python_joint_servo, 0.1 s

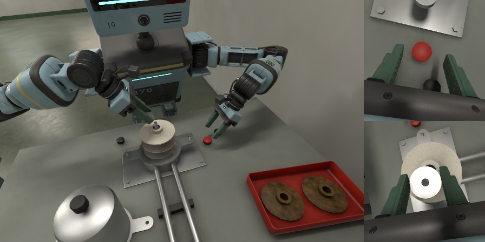R joints 136 41 -75 114 -65 73 -12, 445 -54 216, 2 57 -82, 100 -3 0, 43. L joints 124 65 -87 124 -69 62 -36, 435 177 67, 0 -58 -82, -100 -1 0, 58. Torso joints 291. Base. Camera 908 -59 571, -73 18 -65, 28 96 -5
right.servo_j([2.373, 0.719, -1.306, 1.983, -1.134, 1.272, -0.208])
right.gripper.move(0.043)
left.servo_j([2.160, 1.143, -1.523, 2.164, -1.208, 1.086, -0.622])
left.gripper.move(0.058)
torso.move(0.291)
base.move(0.000, 0.000, 0.000)

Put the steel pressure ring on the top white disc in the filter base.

right.servo_j([2.383, 0.671, -1.321, 1.967, -1.176, 1.246, -0.140])
right.gripper.move(0.033)
left.servo_j([2.148, 1.152, -1.527, 2.163, -1.217, 1.082, -0.635])
